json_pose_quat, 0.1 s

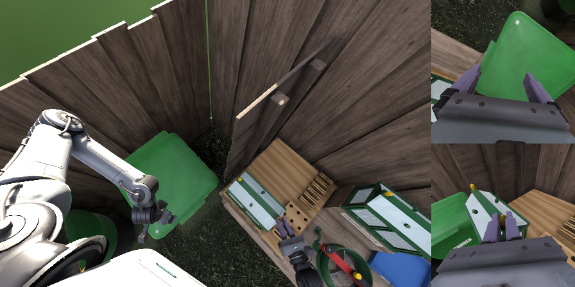R 325 -232 230, 71 63 -32, 66 -75 0, 16. L 110 230 235, 0 0 -100, 0 100 0, 94. Base. Camera 211 28 1020, 35 19 -92, 48 -88 0
{"right": {"position": [0.325, -0.232, 0.230], "rotation": [0.206, -0.760, -0.290, -0.544], "gripper": 0.016}, "left": {"position": [0.110, 0.230, 0.235], "rotation": [0.000, 0.000, 1.000, 0.000], "gripper": 0.094}, "base": [0.000, 0.000, 0.000]}

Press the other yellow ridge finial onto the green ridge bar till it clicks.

{"right": {"position": [0.325, -0.232, 0.227], "rotation": [0.209, -0.760, -0.288, -0.543], "gripper": 0.036}}
